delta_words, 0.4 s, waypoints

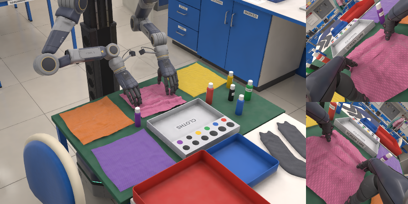R -94 932 1367, 5 100 2, 66 -2 -75, 96, tips 15 -12 123, 21 100 126, 5 106 125, -12 104 122, -28 102 103. L 58 933 1459, -4 100 -4, -42 2 91, 96, tips 15 8 124, 21 -100 126, 4 -108 125, -13 -104 122, -28 -103 103. Base. Camera 958, 0 57 82, 100 0 0

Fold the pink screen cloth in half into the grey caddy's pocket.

R right 18 up 9 near 29 tipright 1 close 26t500524502i500488500m499486500r500486500l500490505 L right 22 up 9 near 34 tipaway 0 close 24t500488500i500509500m500517500r500513500l501509505 B500500500
